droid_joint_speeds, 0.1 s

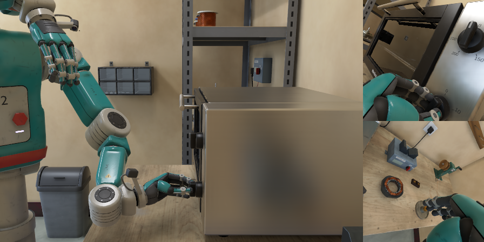R joints 117 18 -84 107 -101 95 -92, 326 15 314, 0 0 -100, 100 0 0, 63, tips 10 -8 81, 14 69 82, 3 70 83, -8 70 80, -19 69 68. L joints 46 14 -76 52 -34 -110 -165, 414 217 99, 85 52 -4, 50 -84 -20, 8, tips 10 -20 82, 14 -38 83, 2 -37 83, -8 -37 81, -19 -36 72. Torso joints 480. Camera 815 -209 345, -69 70 -19, 71 71 0

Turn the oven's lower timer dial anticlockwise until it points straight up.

[-0.01, 0.00, 0.00, -0.01, 0.00, -0.01, -0.01, 0.00, 0.000, 0.000, 0.000, 0.000, 0.000, 0.000, 0.000, 0.000, 0.000, 0.000, 0.000, 0.000, 0.000, 0.000, 0.000, 0.01, -0.04, 0.04, -0.04, 0.02, 0.03, 0.06, 0.90, 0.000, 0.024, 0.002, 0.000, 0.012, 0.001, 0.000, 0.000, 0.000, 0.000, -0.038, 0.002, 0.000, 0.000, 0.000, 0.000]
